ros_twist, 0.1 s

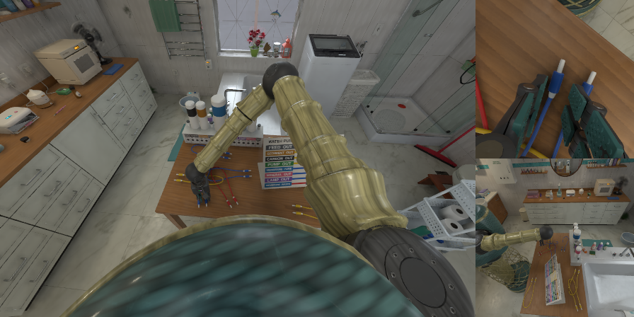R 547 30 828, -3 0 -100, 8 100 0, 30. Base. Head -18 52. Camera 122 -24 1661, 59 -19 -79, -31 -95 0

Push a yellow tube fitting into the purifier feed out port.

twist: {linear: {x: 0.000, y: -0.002, z: -0.020}, angular: {x: 0.00, y: 0.00, z: 0.00}}
gripper: {position: 0.030}
cmd_vel: {linear: {x: 0.000, y: 0.000}, angular: {z: 0.00}}
head: {pan: 0.00, tilt: 0.00}
